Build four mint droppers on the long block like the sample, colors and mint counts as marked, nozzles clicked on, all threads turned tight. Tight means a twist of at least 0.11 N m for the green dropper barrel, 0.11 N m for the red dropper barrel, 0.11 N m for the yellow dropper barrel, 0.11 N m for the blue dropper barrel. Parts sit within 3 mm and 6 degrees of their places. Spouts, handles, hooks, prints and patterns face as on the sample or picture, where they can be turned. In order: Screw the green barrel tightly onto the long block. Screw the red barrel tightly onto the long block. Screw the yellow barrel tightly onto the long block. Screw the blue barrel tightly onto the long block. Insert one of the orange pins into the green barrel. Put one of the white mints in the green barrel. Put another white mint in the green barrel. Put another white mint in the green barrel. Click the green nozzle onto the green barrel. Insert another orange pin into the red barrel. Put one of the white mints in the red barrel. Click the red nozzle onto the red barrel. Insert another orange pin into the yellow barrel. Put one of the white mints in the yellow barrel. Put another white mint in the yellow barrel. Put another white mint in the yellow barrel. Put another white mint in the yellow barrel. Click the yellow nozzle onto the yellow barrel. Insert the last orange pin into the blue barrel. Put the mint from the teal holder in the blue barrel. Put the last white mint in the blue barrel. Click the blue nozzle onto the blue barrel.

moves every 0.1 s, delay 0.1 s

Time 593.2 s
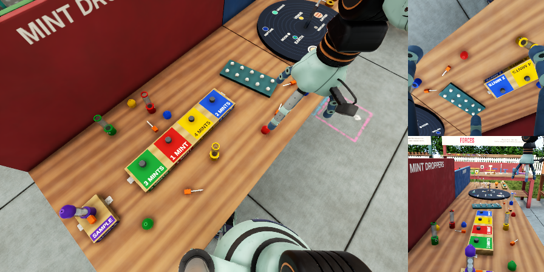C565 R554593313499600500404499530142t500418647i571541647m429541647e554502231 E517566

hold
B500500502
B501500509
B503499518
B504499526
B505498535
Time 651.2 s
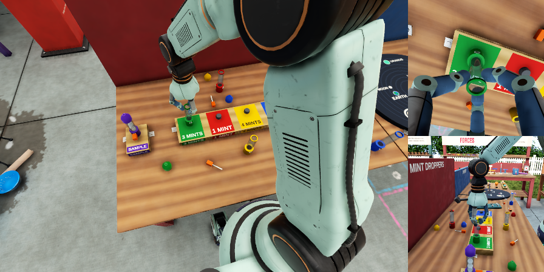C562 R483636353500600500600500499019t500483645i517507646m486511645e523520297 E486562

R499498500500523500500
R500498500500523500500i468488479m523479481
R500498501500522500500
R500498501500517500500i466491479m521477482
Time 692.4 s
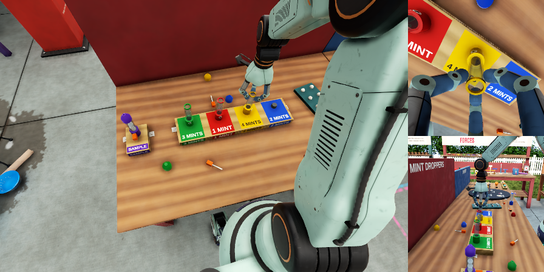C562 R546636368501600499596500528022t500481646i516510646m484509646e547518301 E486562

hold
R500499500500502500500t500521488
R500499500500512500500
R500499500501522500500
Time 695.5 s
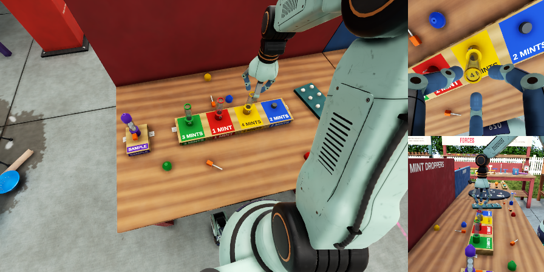C562 R548629367500600500574500433040t500472646i525513646m475514646e548516297 E486562

R556495482499466500500
R561498481499463500500
R561500481500462500500
R561501481500461500500
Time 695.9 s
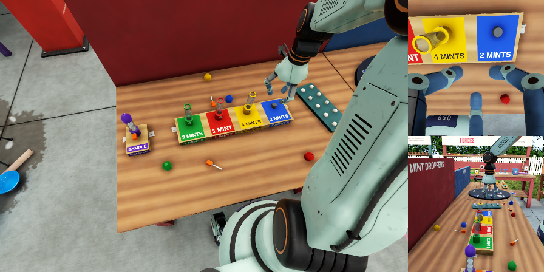C562 R570626360499600500597501474041t500472647i525514646m475514647e554513292 E486562

R561502481500461499500
R561503481500462499500
R561503481499462499500
R562503481499461499500
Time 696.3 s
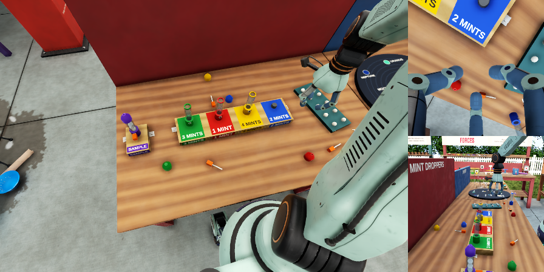C562 R597627352499600501595501532041t500472647i525514646m476514647e563513290 E486562

R561503481500461499500
R561503481500462500500
R561504481499462500500
R562505481500461499500
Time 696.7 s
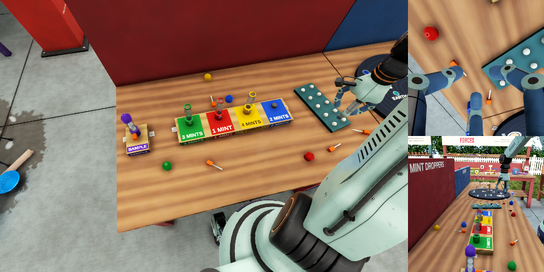C562 R624628343499600500562500578041t500472647i525514646m476514647e576516291 E486562

R562505482500461499500
R561504482500462499500
R558504482500464499500
R552504484500467499500
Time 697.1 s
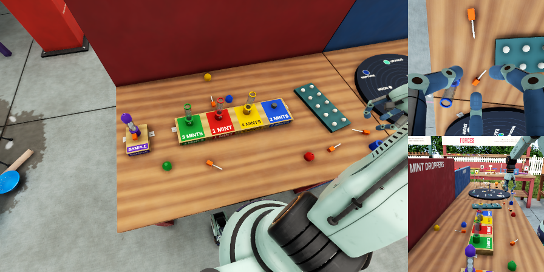C562 R651630335499600500508500600041t500472647i525514646m476514647e591523291 E486562

R541504488500474499500
R526502493500484499500
R513501496500491499500
R505500498
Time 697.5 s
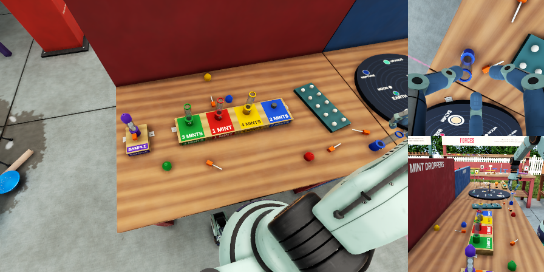C562 R669631329499600500470499595041t500472647i525514646m476514647e602530291 E486562

R501500500
hold
hold
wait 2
R499501500
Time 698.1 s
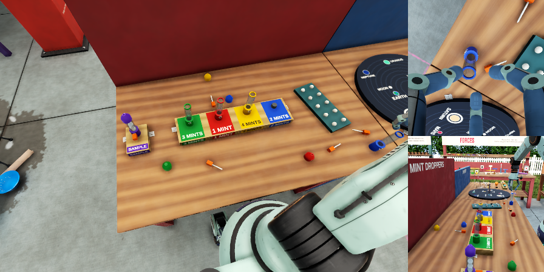C562 R671631329500600500467500594041t500472647i525514646m476514647e603531290 E486562

hold
R500501501
hold
hold
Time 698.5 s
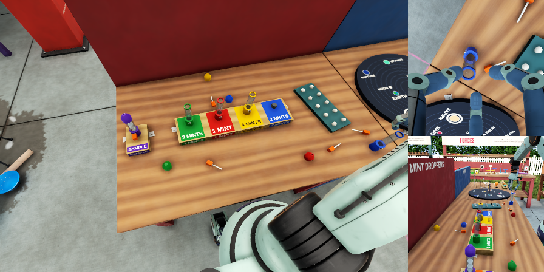C562 R671632329500600500467500595041t500472647i525514646m476514647e603531290 E486562

R507505499
R512511499
R510519499499500500500
R505525500
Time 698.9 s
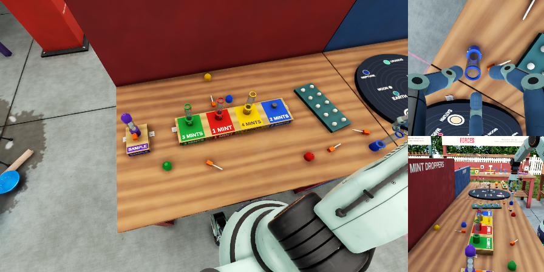C562 R674635329500600500467500595041t500472647i525514646m476514647e605533291 E486562

R502522500
R500514500t500506500i495498501m505497500
R500507500t500512500i490495501m511494500
R500503500t500512500i490494500m511494500
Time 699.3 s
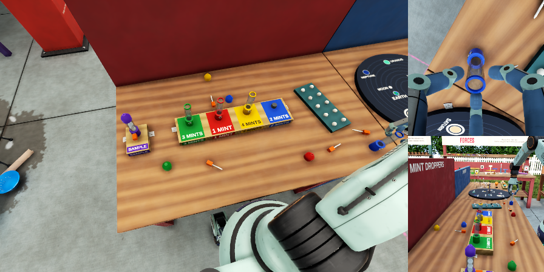C562 R675643329500600499467501594035t500475647i523513647m478513647e608537293 E486562

Rt500504499i495497498m505497498
Rt500510494i486492492m513492492
Rt500519489i476486484m523486484
Rt500524487i471484480m528484480
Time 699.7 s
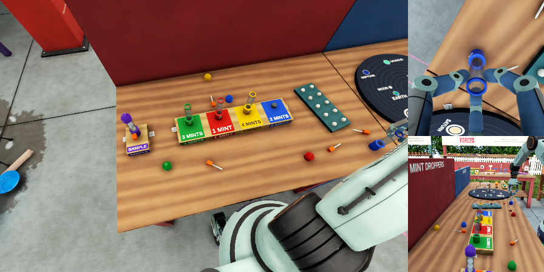C562 R675644329500600499467501595020t500482646i517509646m484509646e609538293 E486562

hold
hold
R497494501500497500500
R491487504500493500500
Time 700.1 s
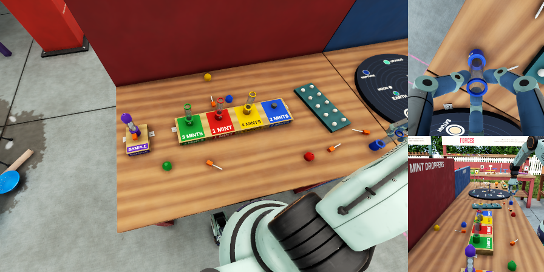C562 R674644329500600499467501594019t500484645i516510646m485509645e609538293 E486562

R476484510500484500500
R460484515500474501500
R449485519500469501500
R444487522500466501500
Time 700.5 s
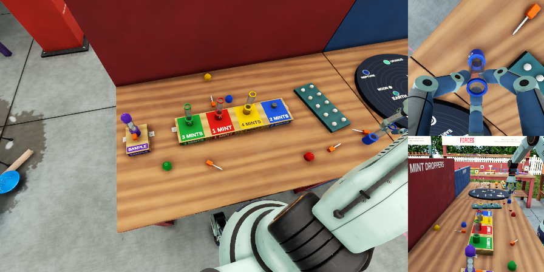C562 R662637334500600500441500581019t500484645i516510646m485509645e601531293 E486562

R443489522500465501500
R442490522500465501500
R443490522500466501500
R443491522500465501500
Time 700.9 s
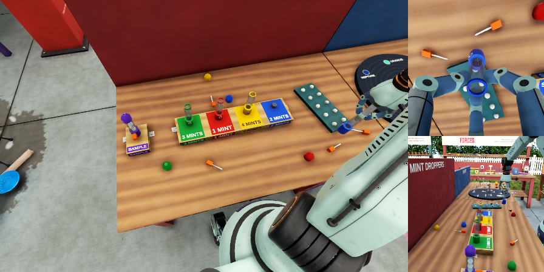C562 R636632343500600500408500540019t500484645i516510646m485509645e585522294 E486562

R443493522500465501500
R443493522500466501500
R443494523500466501500
R442495523500466501500
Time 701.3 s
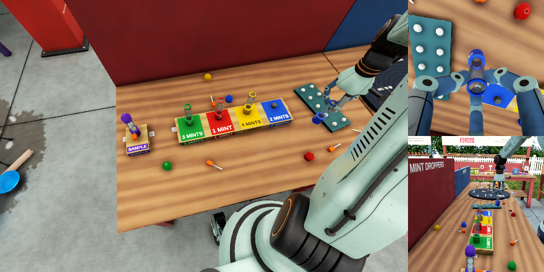C562 R611629353500600499401500487019t500484645i516510646m485509645e572517294 E486562

R443496523500466501500
R444498522500466501500
R450500519500470501500
R459502516500476501500i473483481
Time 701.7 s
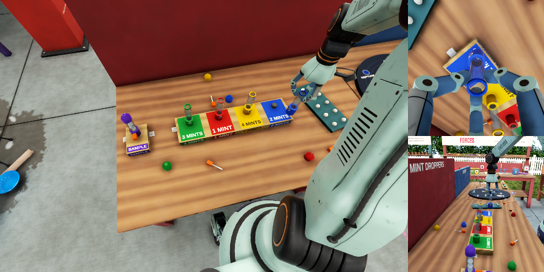C562 R586628363501600499420500440019t500484645i516510646m485509645e561516296 E486562

R473505511501483501500
R486506506501490501500
R495504502500496501500
R499501501500499501500
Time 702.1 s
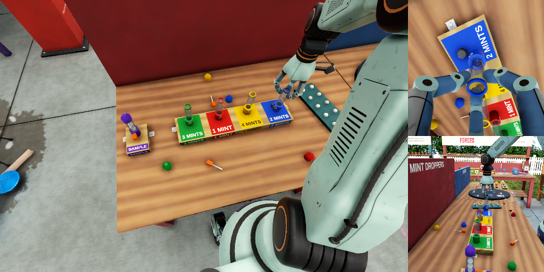C562 R575630367500600500436500423019t500484645i516509646m485509645e557517298 E486562

hold
hold
R502500510
R505501520500501500500
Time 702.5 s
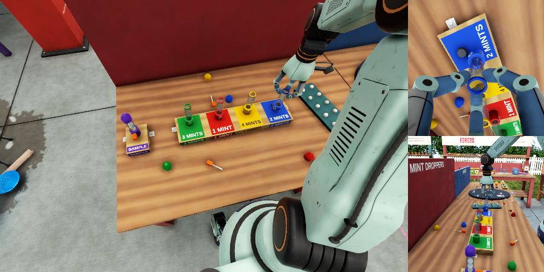C562 R575630367500600500436500423019t500484645i517508646m485510645e557517298 E486562

R505504521i471485481
R503506516500501500500
R501507508
R501509502
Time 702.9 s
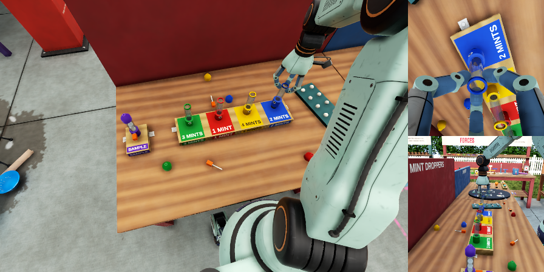C562 R577631375500600499435499424019t500484645i517508646m485510646e559521304 E486562

R500509500
R500509500501500500500
R500506500
Ri471486481m527483481
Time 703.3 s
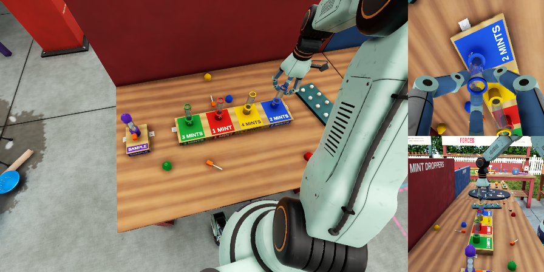C562 R577635376500600500435500424019t500484645i517509646m485510645e559523306 E486562

hold
hold
R500503499500515500500
R500503499500532500500
R500503500500545500500
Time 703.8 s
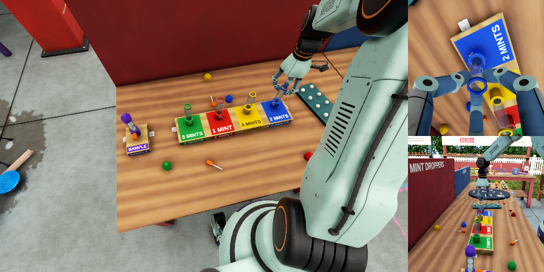C562 R577635376500600501429500430019t500484645i516509646m485509645e559522306 E486562

R499503500499553500500
R499503500499555500500
R499503500500556500500
R499503500500557500500
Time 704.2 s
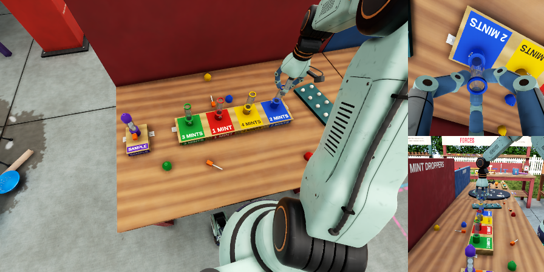C562 R577635375500600500400500496019t500484645i517509646m485509645e559523306 E486562

R499503501500557500500i470487481
R499503501500556500500
R499502501500556500500
R499502501500557500500
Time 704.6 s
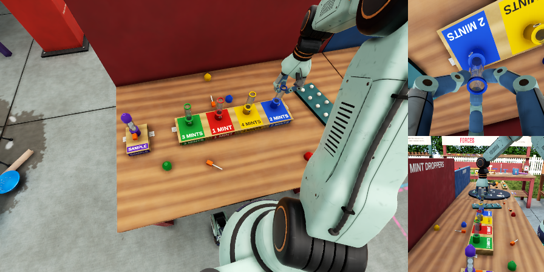C562 R577635375500600500431500572019t500484646i516509646m485509645e559523306 E486562

R500503502500556499500
R500502502500556499500
R500502502501557500500
R500502502501557500500
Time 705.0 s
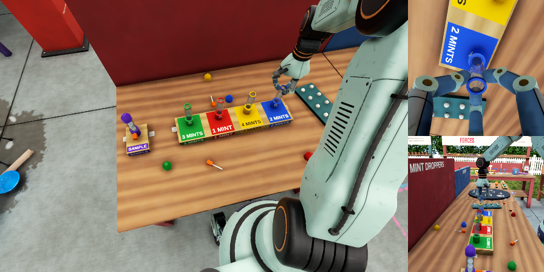C562 R577635375500600500508500600019t500484646i516509646m484509645e559523307 E486562

R501502501500557500500
R501502501500557500500
R501502501501556500500
R501502501501556499500
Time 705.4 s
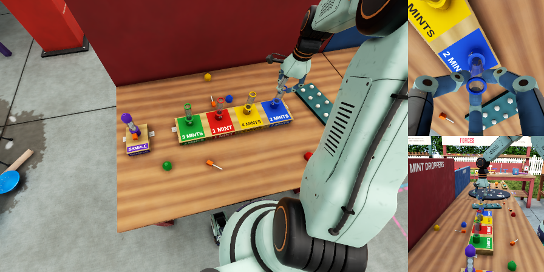C562 R577635375500600500581501559019t500483646i516509646m484508646e559523306 E486562

R501502501500557499500
R501502501500557500500
R501501501500557500500
R501501500500556500500
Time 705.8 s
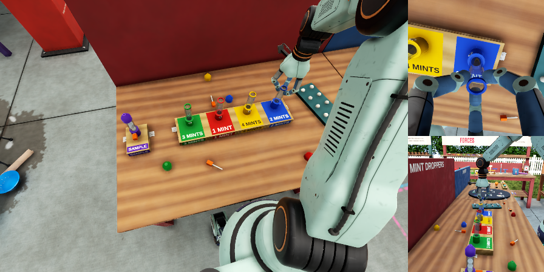C562 R577635375500600500598500479019t500484646i515509646m484508646e559523306 E486562

R501501500500556500500t500522487i473487482m529485480
R501501500500557499500
R501501500500555499500t500517490i478489487m523488486
R501501500500548499500t500506498i492496497m508496497
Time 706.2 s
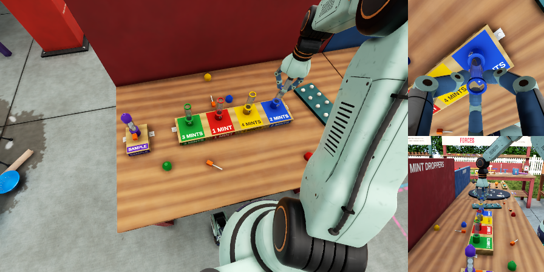C562 R577635375500600500549500413019t500484646i515509646m484509646e559523306 E486562

R500501499500538500500t500499500i501500500m499500500
R500501500500522500500t500497500i502502500m498501500
Rt500495500i503503500m496502500
R500501500t500490500i507505500m493504500
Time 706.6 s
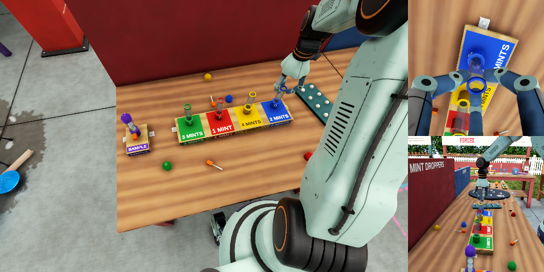C562 R577635375500600500495500400023t500481646i517510646m482510646e559523306 E486562

R500500500500497500500m493504500
R500500500500484500500i504502500m496503500
R500500500500469500500m499501500
R499500499500455500500
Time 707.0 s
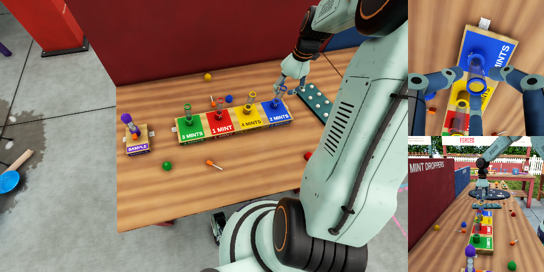C562 R577635375500600500505500400040t500472646i523514646m475514646e559523307 E486562

R499500499500447500500i501500500
R500500500500443501500
R500500500500442501500
R500500499500442500500
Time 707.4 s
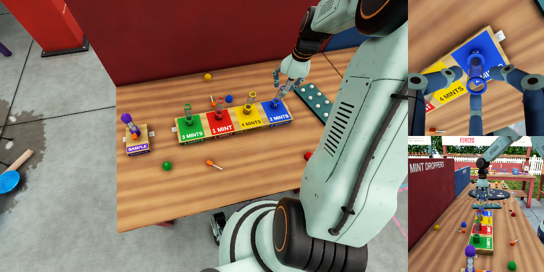C562 R577635375500600500572500431041t500471646i524514646m475514646e559523306 E486562

R500500499500442500500
R500500500499441500500
R500500500499441500500
R500500500500441501500
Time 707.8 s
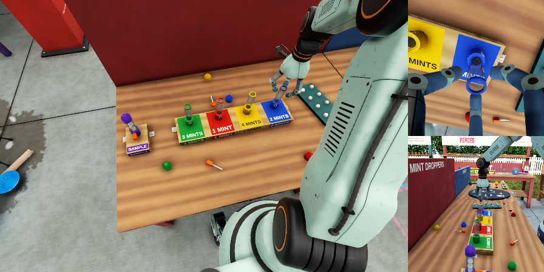C562 R577635375500600500599500511041t500471646i524514646m475514646e559523306 E486562

R500500500500442501500
R500500500500443500500
R500500500500443500500
R500500500499442500500
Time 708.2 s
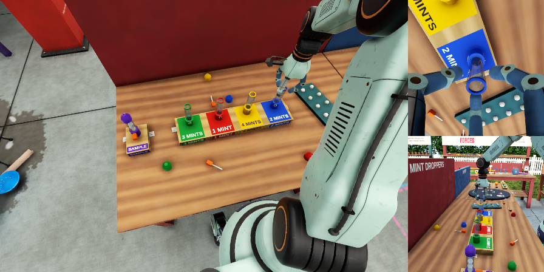C562 R577635375500600500554500584041t500471646i524514646m475514646e559523306 E486562

R500500500499442500500
R500501500500441500500
R500500500500442500500
R500500500500442500500
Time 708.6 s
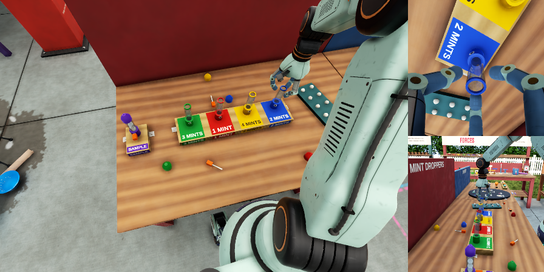C562 R577635375500600500470500595041t500471646i524514646m475514646e559523306 E486562

R500500500499442500500
R500500500499442500500
R500500500500442501500
R500500500500442501500
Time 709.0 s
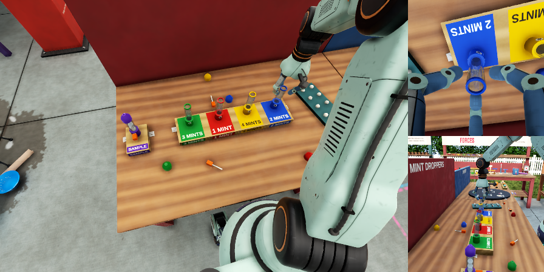C562 R577635375500600500407500538041t500471646i524514646m475514646e559523306 E486562

R500500500500442500500
R500500500500442500500
R500500500500444500500t500504500i496497500m505498500
R500500500500451500500t500511500i490494500m510495500
